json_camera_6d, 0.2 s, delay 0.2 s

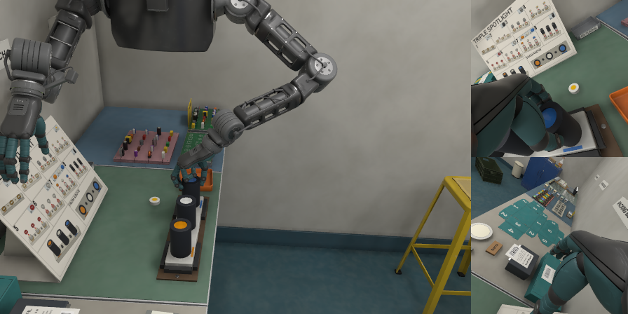R -426 12 892, -5 87 48, -3 48 -88, 96, tips 15 -12 123, 21 106 124, 4 106 125, -13 107 122. L -137 79 1288, -5 87 48, 98 -6 21, 48, tips 15 -14 124, 24 -77 125, 6 -76 125, -10 -42 56. Base. Camera 1626, 5 -87 -48
{"right": {"position": [-0.426, 0.012, 0.892], "rotation": [0.998, 0.058, -0.002, -0.029, 0.482, -0.876], "gripper": 0.096, "thumb": [0.015, -0.012, 0.123], "index": [0.021, 0.106, 0.124], "middle": [0.004, 0.106, 0.125], "ring": [-0.013, 0.107, 0.122]}, "left": {"position": [-0.137, 0.079, 1.288], "rotation": [-0.215, -0.481, 0.850, 0.975, -0.061, 0.213], "gripper": 0.048, "thumb": [0.015, -0.014, 0.124], "index": [0.024, -0.077, 0.125], "middle": [0.006, -0.076, 0.125], "ring": [-0.010, -0.042, 0.056]}, "base": [0.000, 0.000, 0.000]}

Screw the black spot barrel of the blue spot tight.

{"right": {"position": [-0.425, 0.012, 0.892], "rotation": [0.998, 0.056, -0.002, -0.029, 0.483, -0.875], "gripper": 0.096, "thumb": [0.015, -0.012, 0.123], "index": [0.021, 0.106, 0.124], "middle": [0.004, 0.106, 0.125], "ring": [-0.013, 0.107, 0.122]}, "left": {"position": [-0.137, 0.079, 1.289], "rotation": [0.534, -0.391, 0.750, 0.844, 0.297, -0.447], "gripper": 0.033, "thumb": [0.018, -0.046, 0.116], "index": [0.022, -0.059, 0.121], "middle": [0.006, -0.060, 0.120], "ring": [-0.010, -0.042, 0.057]}, "base": [0.000, 0.000, 0.000]}
